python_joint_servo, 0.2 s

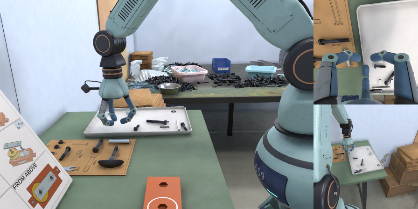R joints 28 28 100 8 43 102, 426 -234 44, 1 1 -100, -71 -71 -1, 26, tips 0 -21 132, 18 10 132, -18 10 133. Torso joints 206. Base. Camera 416 561 351, -14 -94 -30, -99 16 -3
arm.servo_j([0.486, 0.493, 1.747, 0.138, 0.746, 1.773])
arm.gripper.move(0.026)
arm.move_thumb(0.000, -0.021, 0.132)
arm.move_index(0.018, 0.010, 0.132)
arm.move_middle(-0.018, 0.010, 0.133)
torso.move(0.206)
base.move(0.000, 0.000, 0.000)

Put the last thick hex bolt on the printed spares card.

arm.servo_j([0.580, 0.450, 1.866, 0.173, 0.687, 1.952])
arm.move_thumb(0.000, -0.020, 0.132)
arm.move_middle(-0.018, 0.011, 0.133)
